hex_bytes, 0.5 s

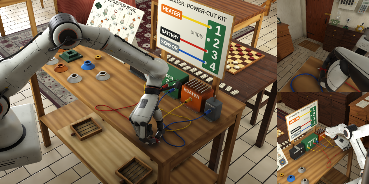R 71 946 956, 29 92 -28, -69 0 -73, 0, tips 24 52 153, 26 79 155, 9 62 101, -14 57 90, -30 56 81. Base. Camera 951, 0 59 81, 100 0 0

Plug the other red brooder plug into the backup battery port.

82B70832A9BA8615D0FF97F77BD8357E683A8418028027AD80380F7A87F880D7C8800800800
